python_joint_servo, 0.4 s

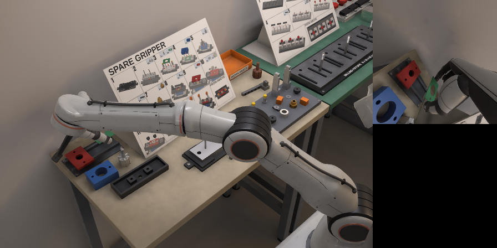R joints -39 43 51 -72 84 8, 741 321 79, 6 -54 -84, 100 10 1, 50, tips 21 17 177, 22 114 178, 9 63 92, -15 60 81, -31 59 74. Torso joints 345. Base. Camera -169 690 942, 58 -46 -67, -65 -76 -4
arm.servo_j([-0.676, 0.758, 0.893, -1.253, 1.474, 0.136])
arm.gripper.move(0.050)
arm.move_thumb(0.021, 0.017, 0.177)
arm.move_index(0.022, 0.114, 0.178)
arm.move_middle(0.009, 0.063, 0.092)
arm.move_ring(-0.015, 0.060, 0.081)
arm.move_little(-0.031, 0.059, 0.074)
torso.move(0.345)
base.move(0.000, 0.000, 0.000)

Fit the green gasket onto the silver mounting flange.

arm.servo_j([-0.676, 0.755, 0.845, -1.257, 1.515, 0.076])
arm.gripper.move(0.035)
arm.move_thumb(0.021, 0.024, 0.177)
arm.move_index(0.022, 0.108, 0.178)
arm.move_ring(-0.014, 0.059, 0.081)
arm.move_little(-0.030, 0.059, 0.075)
